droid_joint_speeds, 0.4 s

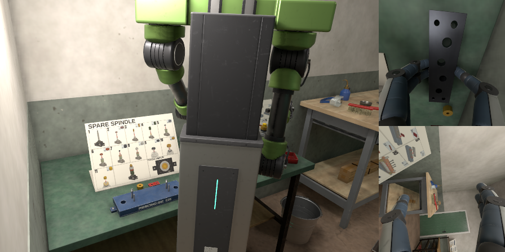R joints 17 -20 139 -1 -66 0, 514 -354 1078, 95 -30 4, -4 2 100, 126, tips 0 -75 146, 12 74 147, -12 74 147. L joints -18 35 51 -35 -63 -118, 694 85 797, -1 0 -100, 82 57 -1, 44, tips 0 31 145, 12 -29 146, -12 -29 146. Torso joints 633. Base. Camera -905 34 1489, 93 8 -37, 10 -99 4

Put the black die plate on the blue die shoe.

[0.00, -0.01, 0.00, 0.00, 0.00, 0.00, 0.00, 0.000, 0.000, 0.000, 0.000, 0.000, 0.000, 0.000, 0.000, 0.000, 0.02, -0.19, 0.71, 0.01, -0.45, -0.20, 0.77, 0.000, 0.000, 0.000, 0.000, 0.000, 0.000, 0.000, 0.000, 0.000, 0.001, 0.000, 0.000, 0.000]
